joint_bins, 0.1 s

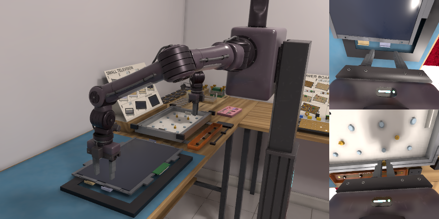R joints 85 62 -109 110 -69 -10 136, 404 -281 66, 0 0 -100, 0 -100 0, 12. L joints 94 78 -122 81 -62 5 5, 412 531 57, 0 0 -100, -100 0 0, 56. Torso joints 805. Base. Camera -223 1308 604, 44 -85 -29, -88 -47 3

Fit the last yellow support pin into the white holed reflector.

130 112 128 116 127 132 133 0 128 128 128 128 128 128 128 130 128 128 128 128
